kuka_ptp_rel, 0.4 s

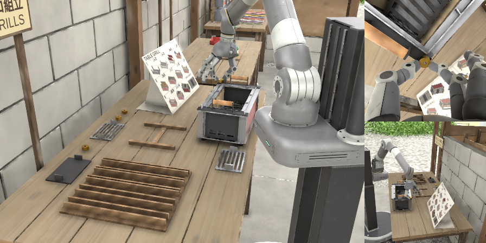R joints 87 38 5 84 -14 67 -115, 162 -621 168, 11 -1 -99, 97 20 11, 16, tips 0 -22 175, 30 95 176, 0 17 177, -30 94 176. Torso joints 751. Base. Camera 540 1072 724, -11 -90 -41, -99 11 1

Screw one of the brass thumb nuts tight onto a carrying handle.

PTP_REL {A1 -0.01, A2 -0.01, A3 -0.01, A4 -0.10, A5 -0.04, A6 0.14, A7 -0.04}
GRIP(22.3)
SET_thumb({thumb_x 0.0, thumb_y -30.6, thumb_z 12.2})
SET_middle({middle_x 0.0, middle_y 41.4, middle_z 21.0})
